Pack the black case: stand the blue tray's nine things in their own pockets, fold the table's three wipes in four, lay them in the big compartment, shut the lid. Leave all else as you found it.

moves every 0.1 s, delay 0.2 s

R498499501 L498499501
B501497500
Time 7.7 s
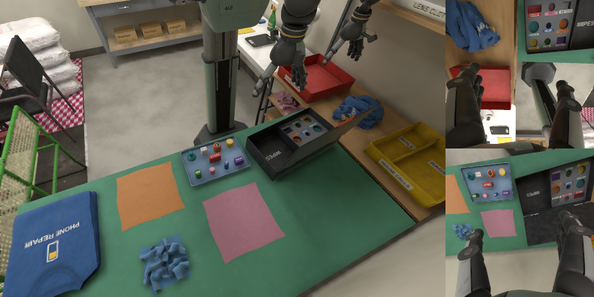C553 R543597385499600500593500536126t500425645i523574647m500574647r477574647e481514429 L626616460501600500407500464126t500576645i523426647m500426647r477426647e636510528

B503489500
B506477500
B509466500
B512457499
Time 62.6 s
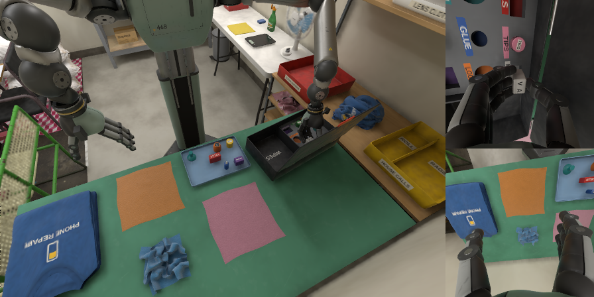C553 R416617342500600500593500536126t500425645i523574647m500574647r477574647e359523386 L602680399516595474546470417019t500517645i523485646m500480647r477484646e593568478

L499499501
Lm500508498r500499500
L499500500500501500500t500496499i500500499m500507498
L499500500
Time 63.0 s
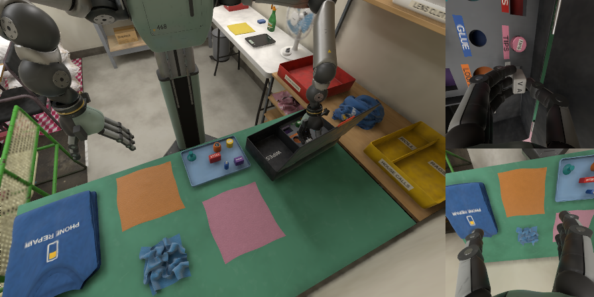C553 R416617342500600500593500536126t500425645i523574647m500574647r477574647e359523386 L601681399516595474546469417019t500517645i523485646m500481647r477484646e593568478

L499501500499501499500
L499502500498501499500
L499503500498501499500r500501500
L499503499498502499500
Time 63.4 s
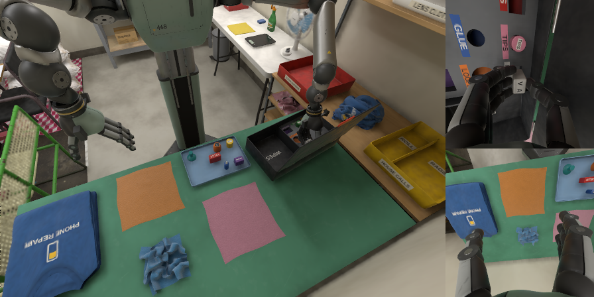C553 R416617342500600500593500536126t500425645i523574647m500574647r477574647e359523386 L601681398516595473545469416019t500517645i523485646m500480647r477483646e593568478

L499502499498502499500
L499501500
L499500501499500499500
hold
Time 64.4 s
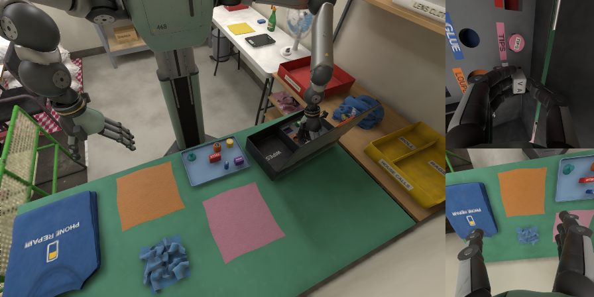C553 R416617342500600500593500536126t500425645i523574647m500574647r477574647e359523386 L601683397517594469542465416019t500517645i523485646m500481647r477484646e593569479

hold
hold
hold
L499500501
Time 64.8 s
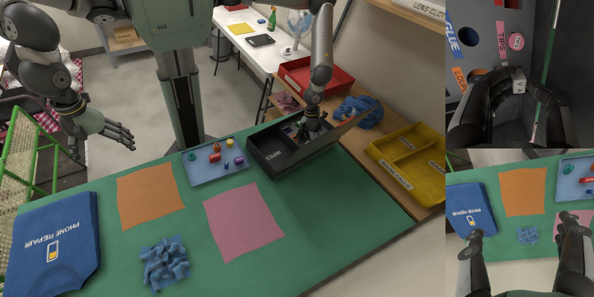C553 R416617342500600500593500536126t500425645i523574647m500574647r477574647e359523386 L601683397518594469542465416019t500517645i523485646m500480647r477484646e593569479

L500501501
L500502501
L500502501
L500502501
L499502501
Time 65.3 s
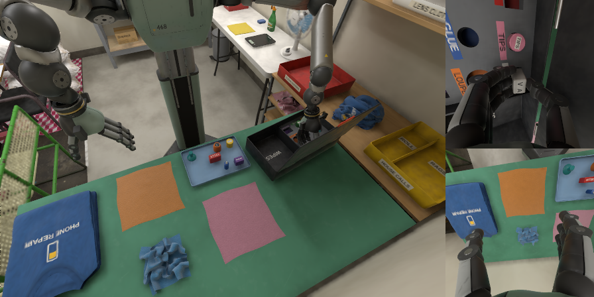C553 R416617342500600500593500536126t500425645i523574647m500574647r477574647e359523386 L601684397517594469542465416019t500517645i523485646m500480647r477484646e593570478

L499502501
L500502501
L499502501
L499500501
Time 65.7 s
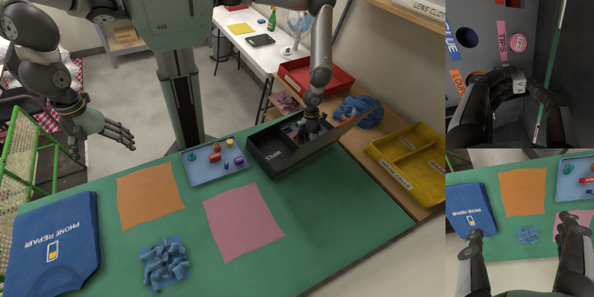C553 R416617342500600500593500536126t500425645i523574647m500574647r477574647e359523386 L601686397517594469542465416019t500517645i523485646m500480647r477484646e593571478

hold
hold
hold
hold
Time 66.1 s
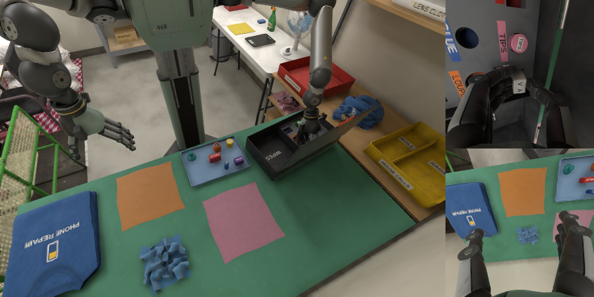C553 R416617342500600500593500536126t500425645i523574647m500574647r477574647e359523386 L601686397517594469542465416019t500517645i523485646m500480647r477484646e592571478

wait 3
Lt500497499m500505499r500499500
Lt500499500m500501500r500499500
L500499502t500501500m500499500
Li500499500
L499499501t500502500i500498500m500499500r500499500
Lr500498500
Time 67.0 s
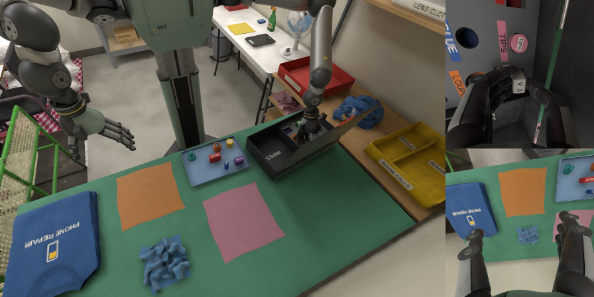C553 R416617342500600500593500536126t500425645i523574647m500574647r477574647e359523386 L601686397518594469542465416021t500518645i523485646m500479647r477483646e593571478

Lt500504500i500495500m500496500r500496500
Lt500504500i500496500
Lt500505499m500498499
Lt500503499i500498500
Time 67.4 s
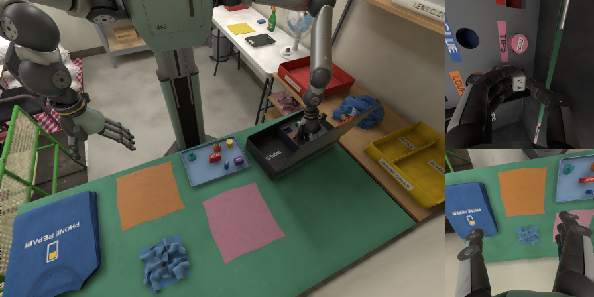C553 R416617342500600500593500536126t500425645i523574647m500574647r477574647e359523386 L601686398517594469542465416024t500520646i523483646m500478647r477481646e593571478

Li500499501
Li500498501m500501500
Lm500502500r500499500
hold
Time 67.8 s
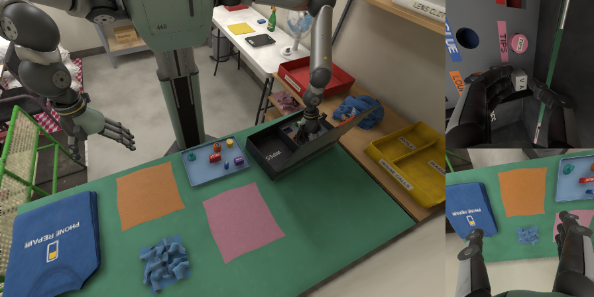C553 R416617342500600500593500536126t500425645i523574647m500574647r477574647e359523386 L601686398517594469542465416030t500524645i523480646m500476646r477479646e593571478

hold
L499487502t500503500i500496500m500497500r500497500
L498474504t500505500i500494500m500495500r500495500
L494465504i500495500
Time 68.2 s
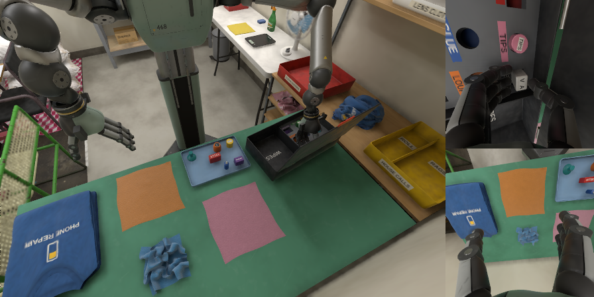C553 R416617342500600500593500536126t500425645i523574647m500574647r477574647e359523386 L601686398517594469542465416029t500524645i523479647m500478646r477478646e593571478

L488465503t500503500
L476473500503500501500e499486492
L464485496506501502500e495490477
L456494493507502503500e494495468
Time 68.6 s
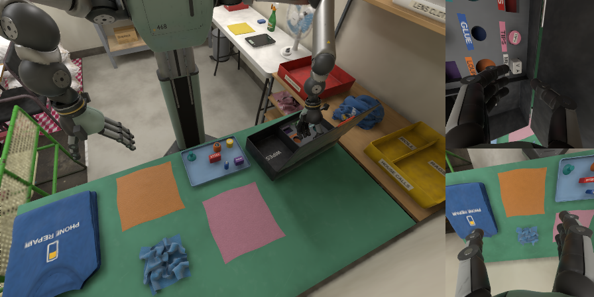C553 R416617342500600500593500536126t500425645i523574647m500574647r477574647e359523386 L597672399517594469542465416038t500528645i523473647m500473647r477473647e594566484

L452499493508502503500
L451499493507501503500
L450500494507501504500
L450500494507502503500
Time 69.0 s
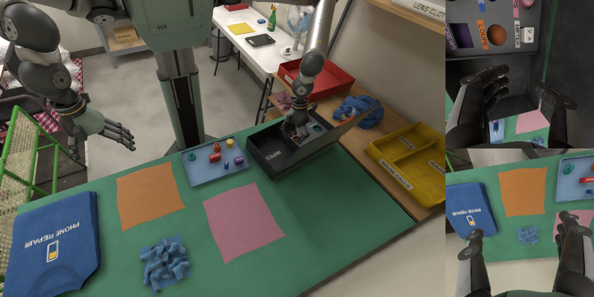C553 R416617342500600501593500536126t500425645i523574647m500574647r477574647e360523386 L578670395512597479541476412038t500529645i523473647m500473647r477473647e592563473

L451499493507502503500e481499459
L450500493507501503500e478500459
L451500492507501503500e476501461
L451500493507502504500
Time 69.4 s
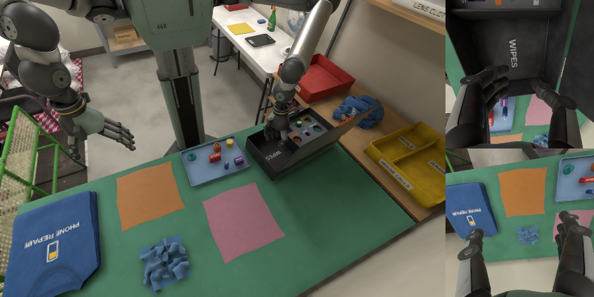C553 R416617342500600500593500536126t500425645i523574647m500574647r477574647e359523386 L556670391507599489540487409038t500529645i523473647m500473647r477473647e586563457

L451499493507502504500
L451500494507501503500
L453503494507501503500
L462512495505502503500
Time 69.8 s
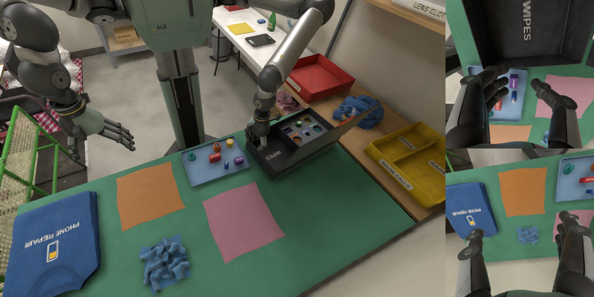C553 R416617342500600500593500536126t500425645i523574647m500574647r477574647e359523386 L535670387501600499538499408038t500529645i523473647m500473647r477473647e576564441

L474522497503501502500
L487530500
L496534501e488519493
L500529502
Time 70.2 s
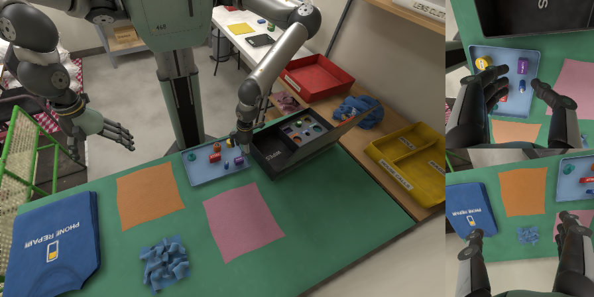C553 R415617342500600500593500536126t500425645i523574647m500574647r477574647e359523386 L519679385498600507537507407038t500529645i523473647m500473647r477473647e563572428

L501519501
L501509501
L500502501
hold
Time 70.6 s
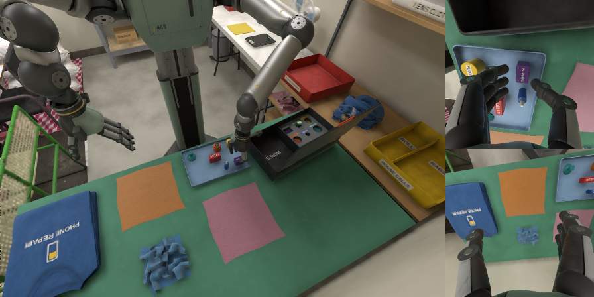C553 R415617342500600500593500536126t500425645i523574647m500574647r477574647e359523386 L520689385498600507537507407038t500529645i523473647m500473647r477473647e561576427

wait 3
L501499501
hold
L501499502
hold
hold
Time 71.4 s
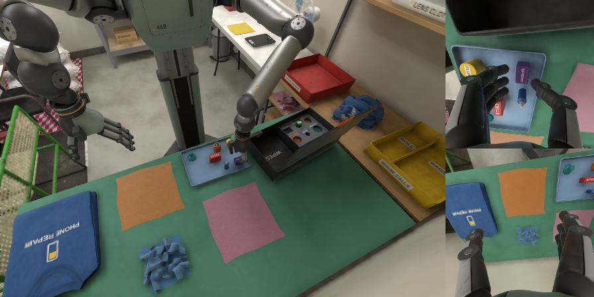C553 R415617342500600500593500536126t500425645i523574647m500574647r477574647e359523386 L520689385498600506537507407038t500529645i523473647m500473647r477473647e561577427

hold
L501501501
L502503500
L502504500
L502504501
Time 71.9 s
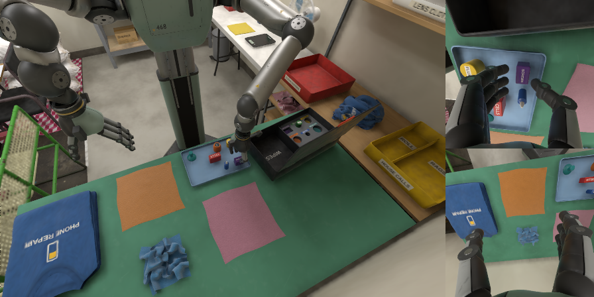C553 R415617342500600500593500536126t500425645i523574647m500574647r477574647e359523386 L520689385498600506537507407038t500529645i523473647m500473647r477473647e561577427

L502505501
L502505501
L501505501
L501505501
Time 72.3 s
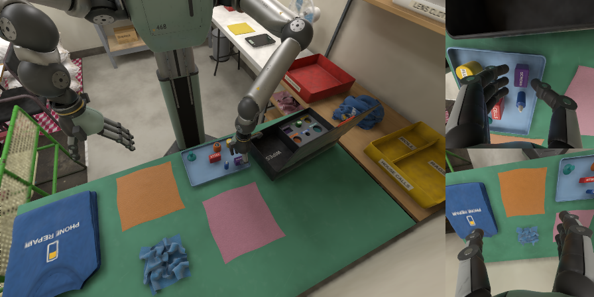C553 R415617342500600500593500536126t500425645i523574647m500574647r477574647e359523386 L521692384498600506537507407038t500529645i523473647m500473647r477473647e561579427

L501505501
L500505501
L500505501
L500504501
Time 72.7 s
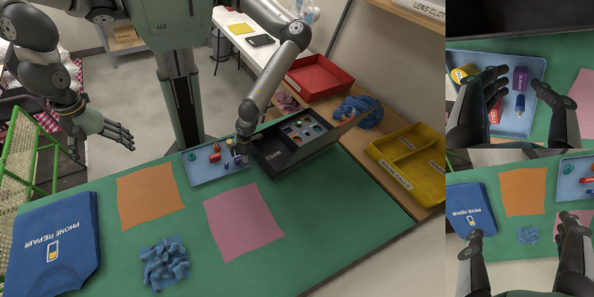C553 R415617342500600500593500536126t500425645i523574647m500574647r477574647e359523386 L521694384498600506537507407038t500529645i523473647m500473647r477473647e560580427

L501502501
hold
L500500502
L500500502
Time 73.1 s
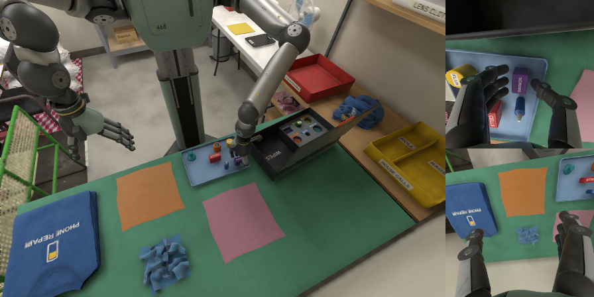C553 R415617342500600500593500536126t500425645i523574647m500574647r477574647e359523386 L521696384498600506537507407038t500529645i523473647m500473647r477473647e559581427

hold
Lt500497500i500503500m500503500r500503500
Lt500493500i500505500m500505500r500505500
Lt500495500
Lt500496500i500505500m500505500r500505500
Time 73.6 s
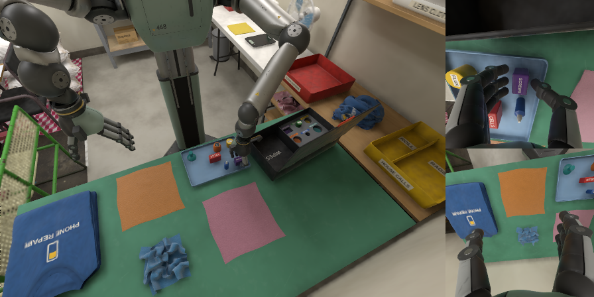C553 R415617342500600500593500536126t500425645i523574647m500574647r477574647e359523386 L521696384498600506537507407036t500528645i523474647m500474646r477474647e559581427

Lt500496500i500505500m500505500r500505500
Lt500496500i500505500m500505500r500505500
Lt500495498i500502499m500502499r500502499
Lt500487495i500505498m500506498r500505498
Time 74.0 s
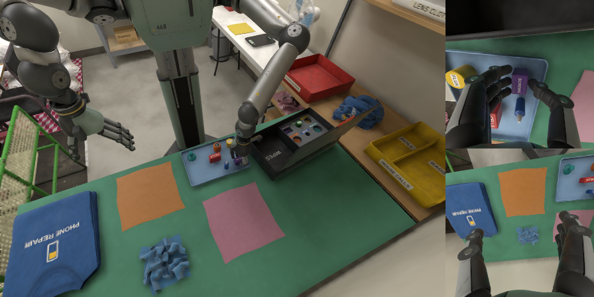C553 R415617342500600500593500536126t500425645i523574647m500574647r477574647e359523386 L521696384498600506537507407027t500523645i523479647m500479647r477479647e559581427

Lt500482493i500507497m500508497r500508497
Lt500484494
Li500507498m500510497
Lt500491497i500502500m500509498r500506498
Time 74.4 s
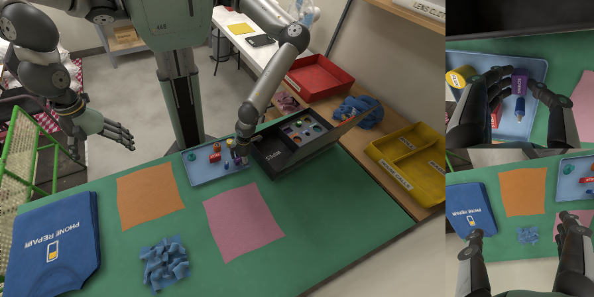C553 R415617342500600500593500536126t500425645i523574647m500574647r477574647e359523386 L521696384498600506537507407023t500520644i523482646m500480646r477481646e559581427

Li500500501
L500493501t500492498i500499501m500508498
L500482501
L501469501t500492498r500505499
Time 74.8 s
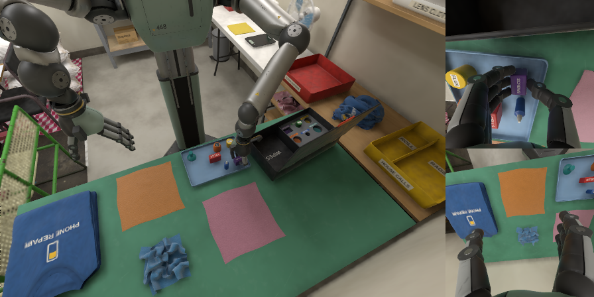C553 R415617342500600500593500536126t500425645i523574647m500574647r477574647e359523386 L521696384498600506537507407023t500520644i523484646m500479647r477480646e559581427

L500459501t500493498
L503456502501500500500
L507459505t500491497e509474504
L516469509501499501500t500490496i500502499m500510497r500507498
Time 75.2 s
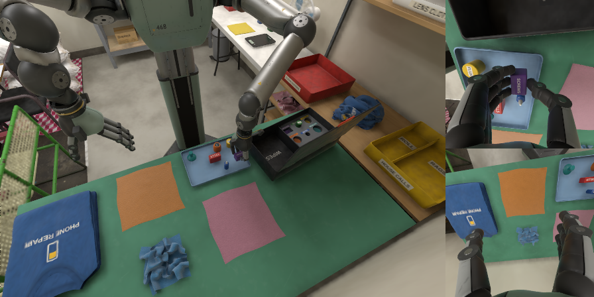C553 R415617342500600500593500536126t500425645i523574647m500574647r477574647e359523386 L521684384498600506537506407024t500520644i523484646m500479647r477480646e563574429

L527483516502499501500t500491497i500501500m500509497r500506498
L536493522503499501500t500493498i500499500m500508498
L541498524503499501500r500505499
L542499524502499502500
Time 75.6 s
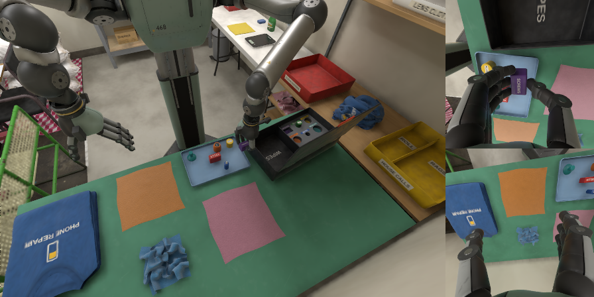C553 R415617342500600500593500536126t500425645i523574647m500574647r477574647e359523386 L528671388497600508538508408023t500520644i523484646m500479647r477481646e570565434

L542499525502498501500t500493498
L542499525503498501500e518494526
L541499525503499501500
L541499524503499501500t500494498
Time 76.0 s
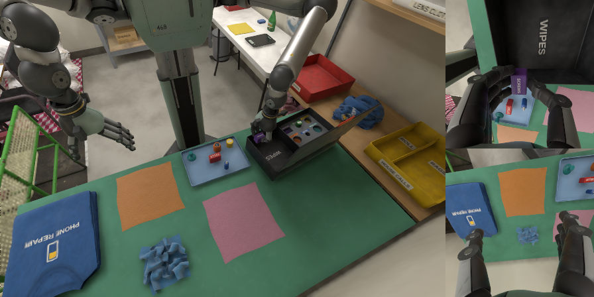C553 R416617342500600500593500536126t500425645i523574647m500574647r477574647e359523386 L545670399495599511540512409024t500520645i523484646m500479647r477481647e581564448

L541500524503499501500i500499501
L541500524502499501500
L541499524502498501500
L540499524502498500500
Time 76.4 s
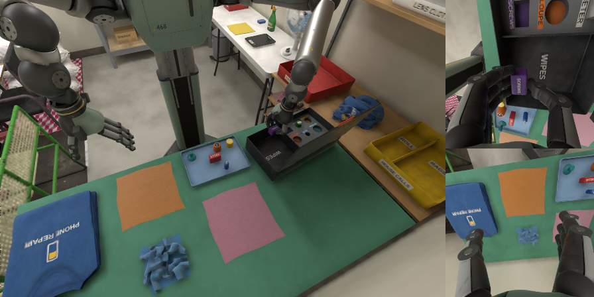C553 R416617342500600500593500536126t500425645i523574647m500574647r477574647e359523386 L563670411492599515541517410024t500520645i523484646m500479647r477481647e587562460

L539501523503499500500r500504499
L531509519i500498500m500507498
L518520512501499500500
L508523506e498509493
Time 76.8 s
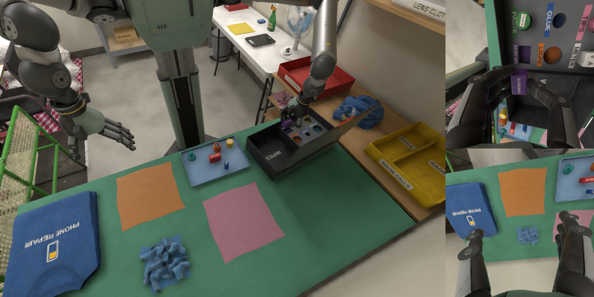C553 R416617342500600500593500536126t500425645i523574647m500574647r477574647e359523386 L581671421491598518543521412024t500521645i523484646m500479647r477481647e591563471

L502520502500500500500e496506491
L499513500
hold
hold
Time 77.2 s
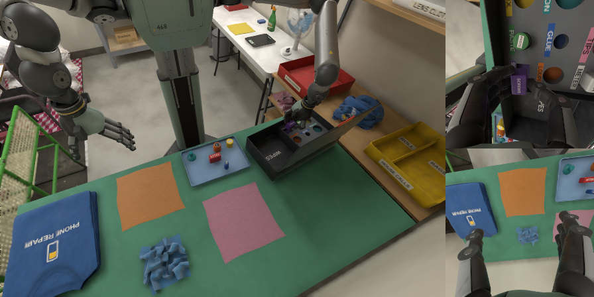C553 R416617342500600500593500536126t500425645i523574647m500574647r477574647e359523386 L586680425490598519543522412024t500521645i523483646m500479647r477481647e591566470

hold
hold
hold
hold
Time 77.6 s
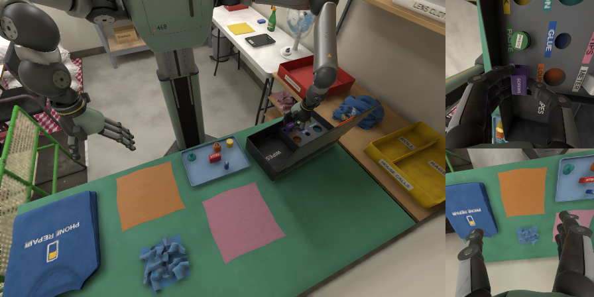C553 R416617342500600500593500536126t500425645i523574647m500574647r477574647e359523386 L586681425490598519543522412024t500521645i523483646m500479647r477481647e591566470

L499499500
hold
hold
L499499501
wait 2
L498502501500501500500
L498504501500502500500
L498505501499503501500
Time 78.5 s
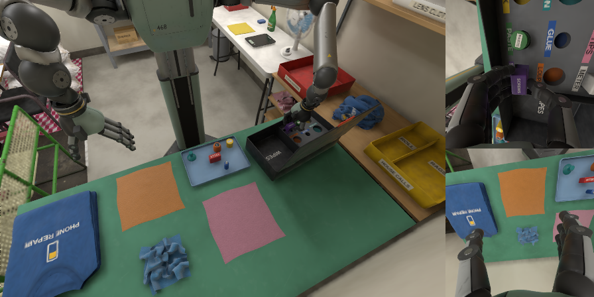C553 R416617342500600500593500536126t500425645i523574647m500574647r477574647e359523386 L586682424490598519543522412024t500521645i523483646m500479647r477481647e591567470

L498504501
L499502502500501500500
hold
hold
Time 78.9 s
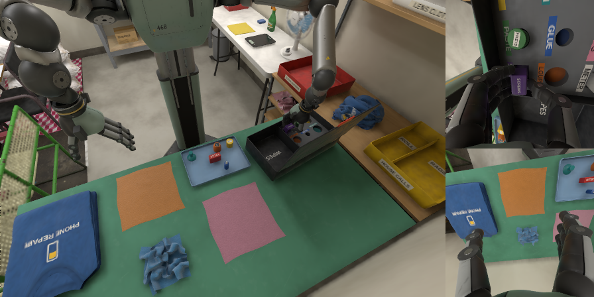C553 R416617342500600500593500536126t500425645i523574647m500574647r477574647e359523386 L585684424490598519540521411024t500521645i523483646m500479647r477481647e591568469

L499500501
L499501501
L499502501
L500502500
L500502500i500498501m500508497
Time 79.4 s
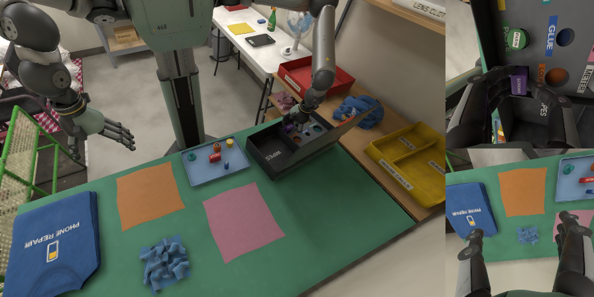C553 R416617342500600500593500536126t500425645i523574647m500574647r477574647e359523386 L585685425490598519540522411024t500520645i523483646m500479647r477481647e590568469

L499498501m500509497r500505498
Li500499501
L499498500
Lt500493498r500504499
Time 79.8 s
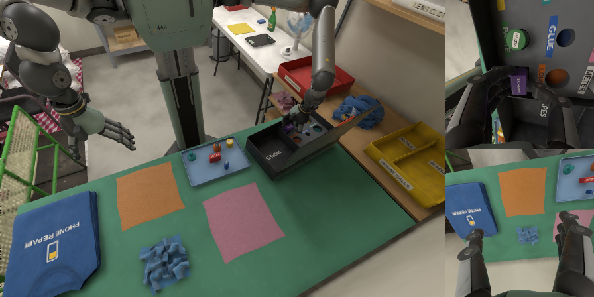C553 R416617342500600500593500536126t500425645i523574647m500574647r477574647e359523386 L585685425490598519540521411024t500521645i523482646m500479647r477481646e590568469

L499499501
hold
hold
L500499500
L500499500499499500500
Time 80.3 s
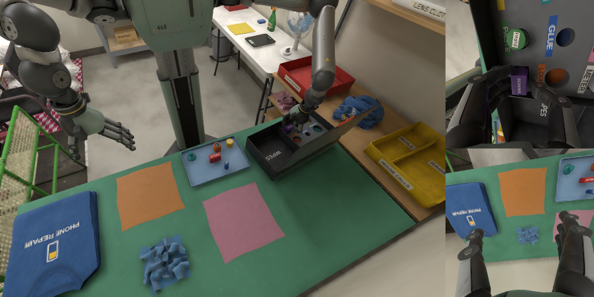C553 R416617342500600500593500536126t500425645i523574647m500574647r477574647e359523386 L585685425490598519540521411024t500521645i523482647m500479647r477481646e590568469

L500499501
L500499501500499500500
L500500501
L499501501
